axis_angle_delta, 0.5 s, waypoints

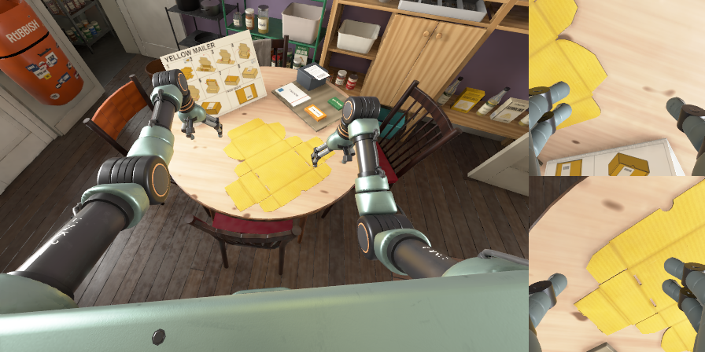R 561 -271 874, 5 7 -100, -1 100 7, 93, tips 0 -58 146, 12 53 147, -12 53 147. L 705 171 894, 13 -17 -98, 2 98 -17, 93, tips 0 58 146, 12 -53 147, -12 -53 147. Base. Camera 125 -5 1478, 54 -4 -84, -8 -100 0

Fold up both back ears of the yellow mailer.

right position: 11.6 8.1 1.5; rotation: 0.75 -0.66 0.02 6.3; gripper: 5.6; thumb: 0.0 1.5 -0.3; index: 0.0 -2.4 -1.6; middle: 0.0 -2.4 -1.6
left position: 0.0 0.2 0.2; rotation: 0.22 -0.13 0.97 0.4; gripper: 5.7; thumb: 0.0 -1.5 -0.4; index: 0.0 2.3 -1.6; middle: 0.0 2.3 -1.6
base: 0.0 0.0 0.0
